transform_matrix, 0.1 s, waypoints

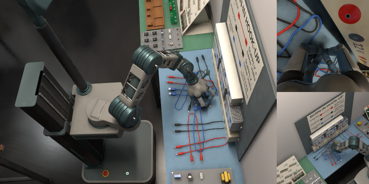R 596 77 21, 40 -36 -84, -8 -93 36, 5, tips 0 -15 152, 8 0 149, 0 9 150, -12 0 152. Base. Camera 469 -580 1377, -15 48 -87, 99 3 -16
matrix: 0.911 -0.081 0.404 0.596 0.077 -0.929 -0.361 0.077 0.405 0.360 -0.840 0.021; gripper: 0.005; thumb: 0.000 -0.015 0.152; index: 0.008 0.000 0.149; middle: 0.000 0.009 0.150; ring: -0.012 0.000 0.152
base: 0.000 0.000 0.000

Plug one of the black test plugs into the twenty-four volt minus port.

matrix: 0.911 -0.081 0.405 0.595 0.079 -0.929 -0.362 0.077 0.405 0.361 -0.840 0.019; gripper: 0.000; thumb: 0.000 0.003 0.141; index: -0.016 0.000 0.130; middle: 0.000 -0.015 0.130; ring: 0.017 0.000 0.129
